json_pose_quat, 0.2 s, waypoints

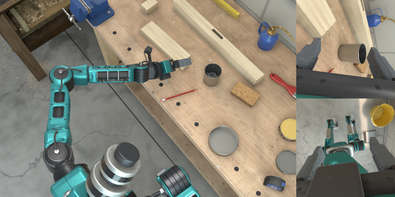R 269 -92 324, 0 0 -100, 0 -100 0, 94. L 644 321 108, 86 -11 -49, 37 -54 76, 94. Camera 172 -197 1364, 20 35 -92, 79 -61 -6
{"right": {"position": [0.269, -0.092, 0.324], "rotation": [0.001, -1.000, 0.001, 0.000], "gripper": 0.094}, "left": {"position": [0.644, 0.321, 0.108], "rotation": [0.281, 0.771, 0.391, 0.417], "gripper": 0.094}}

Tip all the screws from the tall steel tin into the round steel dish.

{"left": {"position": [0.656, 0.295, 0.114], "rotation": [0.251, 0.807, 0.262, 0.466]}}
